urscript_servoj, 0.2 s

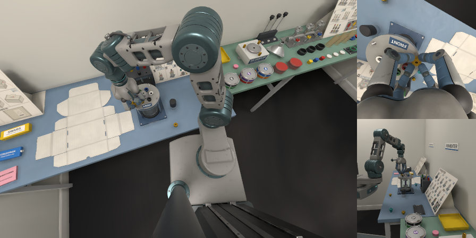R joints -1 -71 15 103 0 62 -11, 344 358 199, 0 0 -100, 13 99 0, 20, tips 0 -19 157, 19 0 157, 0 19 157, -19 0 157. Torso joints 588. Base. Camera -1 160 756, 40 -2 -92, -6 -100 0
servoj([-0.0187, -1.2320, 0.2685, 1.7896, 0.0007, 1.0831, -0.1926])
rq_move(224)
set_thumb([0.000, -0.019, 0.157])
set_index([0.019, 0.000, 0.157])
set_middle([0.000, 0.019, 0.157])
set_ring([-0.019, 0.000, 0.157])
set_torso([0.588])
set_base([0.000, 0.000, 0.0000])

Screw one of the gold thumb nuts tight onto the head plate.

servoj([-0.0388, -1.2089, 0.2588, 1.8042, 0.0014, 1.0784, 0.1164])
rq_move(247)
set_thumb([0.000, -0.010, 0.152])
set_index([0.006, 0.000, 0.150])
set_middle([0.000, 0.004, 0.150])
set_ring([-0.003, 0.000, 0.149])
